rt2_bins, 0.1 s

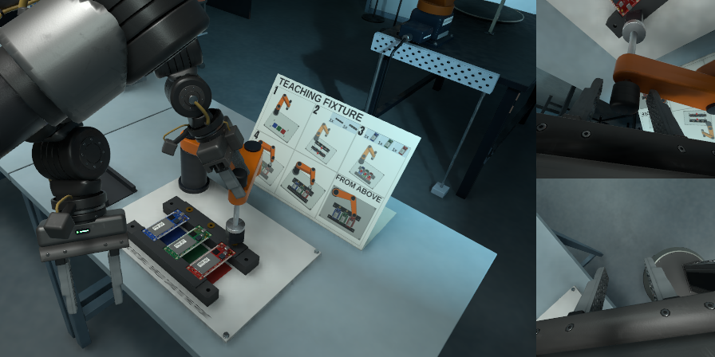R 308 -165 219, -3 -50 -87, -100 6 0, 50. L 602 34 213, 44 -23 -87, 46 89 0, 60. Base. Camera 338 -586 758, 36 70 -62, 92 -39 10

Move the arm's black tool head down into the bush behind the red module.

0 128 128 128 128 128 128 139 128 128 128 128 128 128 101 128 128 128
